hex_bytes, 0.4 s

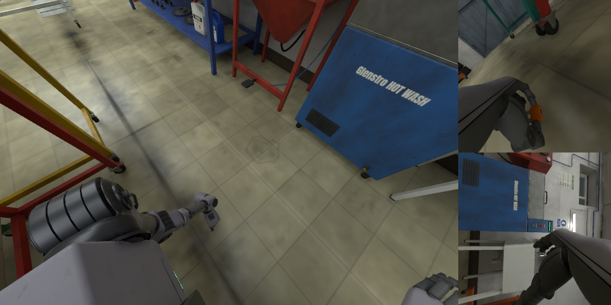R 507 493 -139, 95 30 -3, 19 -51 84, 96, tips 15 -12 123, 26 105 124, 5 106 125, -16 106 122, -40 102 103. L -114 1075 87, 0 100 0, -48 0 88, 14, tips 15 -26 108, 23 -65 110, 5 -45 64, -12 -42 57, -28 -39 53. Base. Camera 1103, 0 87 49, 100 0 0

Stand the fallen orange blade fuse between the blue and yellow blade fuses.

8008008008008008000008008008008008008008008008008008008008008008005768867BE8077FD517FFF800800800800800800800800800800800800800800800800800800
